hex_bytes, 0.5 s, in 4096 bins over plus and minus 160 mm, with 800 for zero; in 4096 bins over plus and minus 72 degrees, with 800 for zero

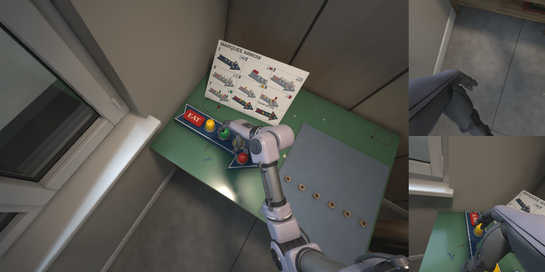R 90 709 256, -33 93 -16, -46 -1 89, 82, tips 15 -2 124, 25 95 126, 5 95 125, -11 40 66, -27 38 59. L -159 1073 -441, 30 61 -74, 20 -79 -57, 96, tips 15 12 123, 26 -105 124, 5 -106 125, -16 -106 122, -40 -102 103. Base. Camera 1733, 0 93 36, 100 0 0

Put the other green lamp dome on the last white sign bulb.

88C76A77C8037A98070007FE7A57F480F8507F380085C802800800800800800800800800800800800800000800800800800800800800800800800800800800800800800800800
